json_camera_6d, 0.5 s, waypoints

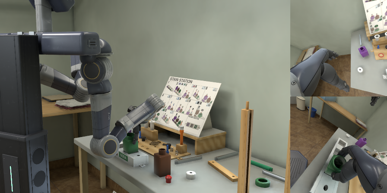R -70 205 1525, -17 97 16, -57 -23 79, 51, tips 15 13 124, 24 79 125, 6 79 125, -10 42 56, -22 42 51. L -299 -69 1817, 0 99 17, -45 15 -88, 96, tips 15 12 123, 21 -106 124, 4 -106 125, -13 -107 122, -28 -104 102. Base. Camera 564, 0 -99 -17
{"right": {"position": [-0.070, 0.205, 1.525], "rotation": [-0.806, -0.049, -0.590, -0.566, -0.230, 0.792], "gripper": 0.051, "thumb": [0.015, 0.013, 0.124], "index": [0.024, 0.079, 0.125], "middle": [0.006, 0.079, 0.125], "ring": [-0.010, 0.042, 0.056], "little": [-0.022, 0.042, 0.051]}, "left": {"position": [-0.299, -0.069, 1.817], "rotation": [0.894, 0.074, -0.442, -0.448, 0.149, -0.881], "gripper": 0.096, "thumb": [0.015, 0.012, 0.123], "index": [0.021, -0.106, 0.124], "middle": [0.004, -0.106, 0.125], "ring": [-0.013, -0.107, 0.122], "little": [-0.028, -0.104, 0.102]}, "base": [0.000, 0.000, 0.000]}

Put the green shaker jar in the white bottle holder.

{"right": {"position": [-0.068, 0.223, 1.534], "rotation": [-0.803, -0.126, -0.583, -0.566, -0.147, 0.811], "gripper": 0.036, "thumb": [0.016, 0.031, 0.122], "index": [0.023, 0.071, 0.124], "middle": [0.006, 0.070, 0.123], "ring": [-0.011, 0.042, 0.056], "little": [-0.022, 0.041, 0.051]}, "left": {"position": [-0.299, -0.069, 1.817], "rotation": [0.894, 0.073, -0.442, -0.448, 0.150, -0.881], "gripper": 0.096, "thumb": [0.015, 0.012, 0.123], "index": [0.021, -0.106, 0.124], "middle": [0.004, -0.106, 0.125], "ring": [-0.013, -0.107, 0.122], "little": [-0.028, -0.104, 0.102]}, "base": [0.000, 0.000, 0.000]}
